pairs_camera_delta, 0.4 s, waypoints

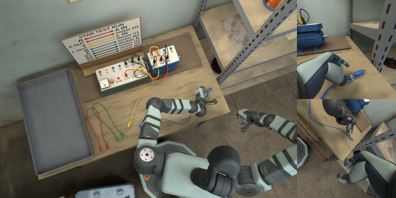R 511 121 1304, 11 53 84, -32 -78 54, 17, tips 12 19 104, 13 60 105, 6 36 62, -8 34 55. L 359 -52 1463, 61 -17 77, 49 85 -20, 17, tips 12 -19 104, 13 -60 105, 6 -37 63, -8 -33 55. Base. Camera 2268, 0 -24 -97

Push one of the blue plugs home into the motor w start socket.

R: position x=+0 y=+0 z=+0 rotation rx=+0.0 ry=+0.1 rz=+0.0 grip=-1 thumb thumb_x=+0 thumb_y=+0 thumb_z=+0 middle middle_x=+0 middle_y=+0 middle_z=+0 ring ring_x=+0 ring_y=+0 ring_z=+0 | L: position x=+4 y=+0 z=+6 rotation rx=-0.3 ry=+0.2 rz=-1.9 grip=+1 thumb thumb_x=+0 thumb_y=+0 thumb_z=+0 index index_x=+0 index_y=+0 index_z=+0 middle middle_x=+0 middle_y=+0 middle_z=+0 ring ring_x=+0 ring_y=+0 ring_z=+0 | base forward=+0 left=+0 turn_left=+0.0
